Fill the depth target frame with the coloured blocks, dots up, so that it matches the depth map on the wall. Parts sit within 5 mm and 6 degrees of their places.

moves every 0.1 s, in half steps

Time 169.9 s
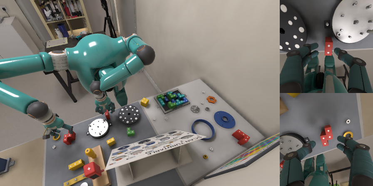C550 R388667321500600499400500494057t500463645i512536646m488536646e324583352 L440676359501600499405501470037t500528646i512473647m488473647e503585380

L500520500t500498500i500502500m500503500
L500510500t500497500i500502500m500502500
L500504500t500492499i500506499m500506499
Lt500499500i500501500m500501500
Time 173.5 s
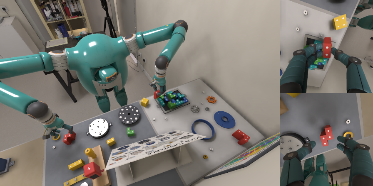C550 R388667321500600499400500494057t500463645i512536646m488536646e324583352 L529658388501600500442501581017t500519645i512485646m488485647e560584455

L582512570502534499500
L570524559500526500500
L545532535500514500500
L520532515
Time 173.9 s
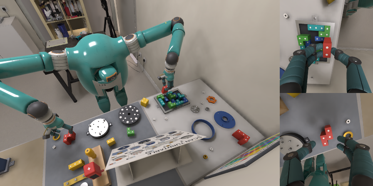C550 R388667322500600499400500494057t500463645i512536646m488536646e324583352 L543662401500600500458500591017t500519645i512485646m488485647e559587472

L504524501501502497500
L500514500
hold
hold
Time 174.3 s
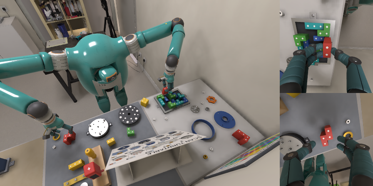C550 R388667321500600499400500494057t500463645i512536646m488536646e324583352 L544666401501600501459500591017t500519645i512485646m488485647e559587471

hold
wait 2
L499496498
L498492501
L500492500
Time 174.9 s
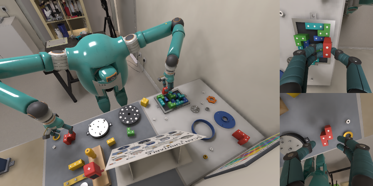C550 R388667321500600499400500494057t500463645i512536646m488536646e324583352 L544665401501600501459500591017t500519645i512485646m488485647e559587471

L500496500
hold
hold
hold
L500500500497502497500
